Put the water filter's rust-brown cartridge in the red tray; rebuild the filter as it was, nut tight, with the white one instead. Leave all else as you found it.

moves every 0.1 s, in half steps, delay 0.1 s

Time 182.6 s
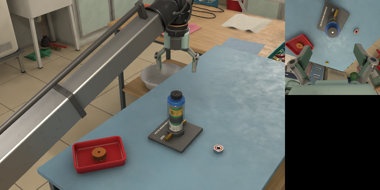C533 R525631491500600500598500482096e508583474

done
